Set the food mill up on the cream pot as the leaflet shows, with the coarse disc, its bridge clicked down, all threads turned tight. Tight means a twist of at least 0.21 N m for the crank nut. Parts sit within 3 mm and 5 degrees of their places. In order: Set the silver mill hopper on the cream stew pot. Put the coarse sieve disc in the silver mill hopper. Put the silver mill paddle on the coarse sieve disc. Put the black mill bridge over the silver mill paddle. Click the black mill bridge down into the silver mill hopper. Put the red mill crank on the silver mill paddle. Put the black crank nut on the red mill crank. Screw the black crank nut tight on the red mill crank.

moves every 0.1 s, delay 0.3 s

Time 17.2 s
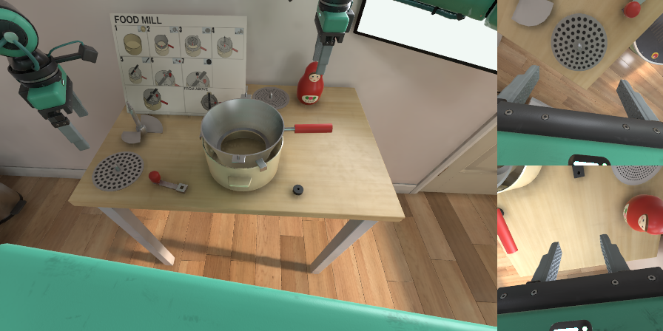C553 R546576386500600500508500600055e601522310 L405589347500600500540500408110e343545278

L501498498
L502498497
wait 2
L501500499500500500460
L501507499500500500460
L501518499500500500460
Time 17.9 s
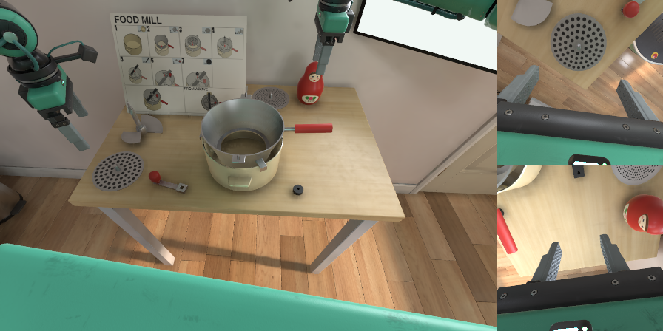C553 R546576386500600500508500600055e601522310 L405589346500600500540500408110e343545278

L501531499501500500460
L501540499501500500476
L501542499e501503502
L501538499e501500503
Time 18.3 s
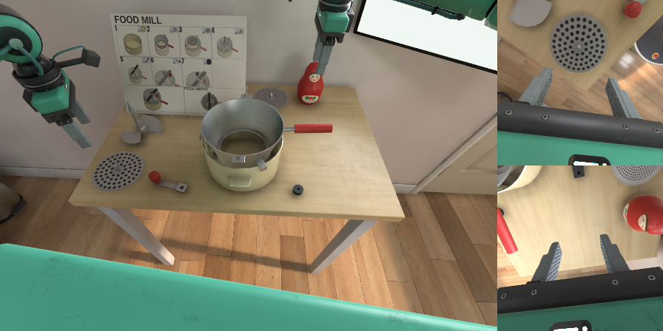C553 R546576386500600500508500600055e601522310 L405593346500600500540500408069e343546278

L501526499
L501516499
L501508499
hold
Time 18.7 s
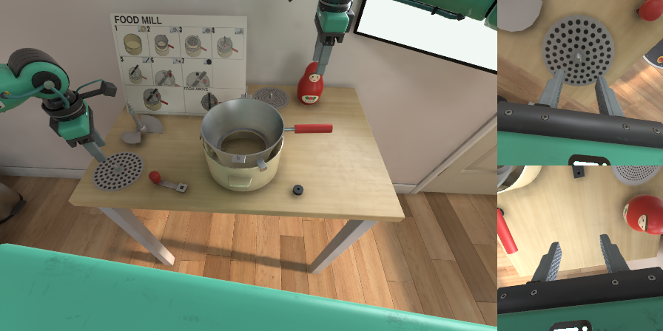C553 R546576386500600500508500600055e601522310 L405612346500600500540500408045e343548278

hold
hold
hold
L501508501
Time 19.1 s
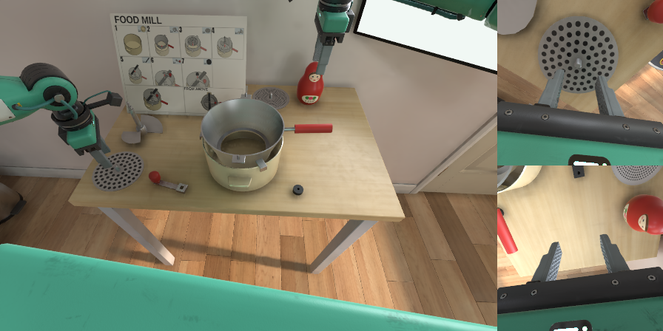C553 R546576386500600500508500600055e601522310 L405615347500600500540500408045e343548278

L501518503
L501524502
L501525501
L500521499
L501514499
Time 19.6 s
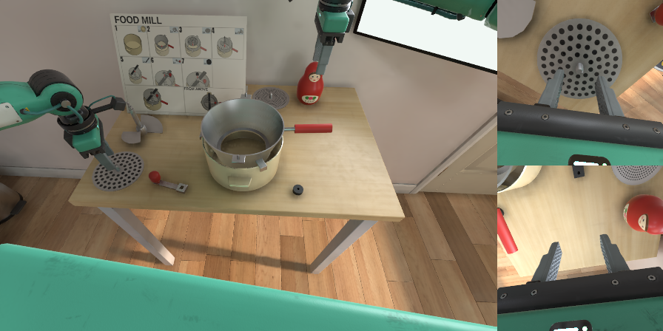C553 R546576386500600500508500600055e601522310 L406620348500600500540500408045e344548280

L501507499
hold
hold
L501498499500500500460
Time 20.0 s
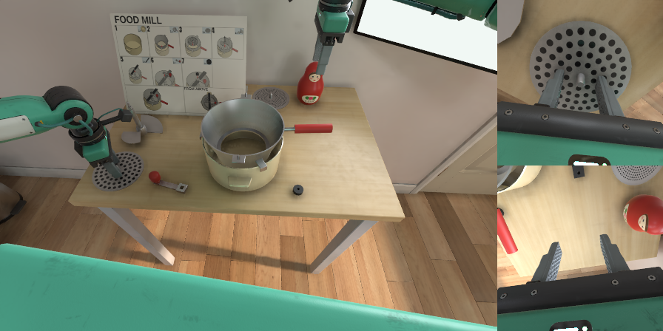C553 R546576386500600500508500600055e601522310 L406629348500600500540500408045e345549282

L501498499500500500460
L501499499500500500463
hold
hold
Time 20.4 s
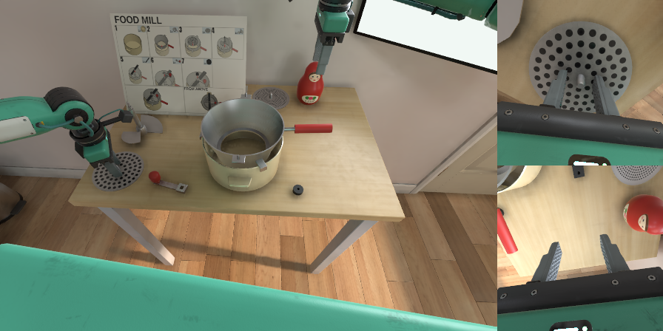C553 R546576386500600500508500600055e601522310 L406629348500600500540500408026e345549282

hold
L501489499
L503477499
L508464500
L513456500
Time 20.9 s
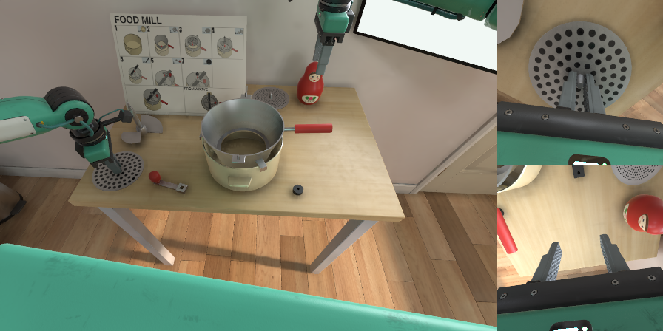C553 R546576386500600500508500600055e601522310 L406629348500600500540500408011e345549282

L521453500e506486513
L528454501e509482520
L534459502e512480525
L538464502e516478529
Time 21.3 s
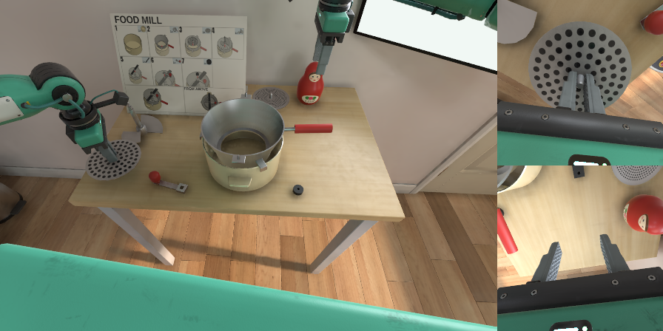C553 R547576386500600500508500600055e601522310 L411611348500600500540500408011e345546283

L542468502e519478532
L544471502e523475533
L547474502
L548476503
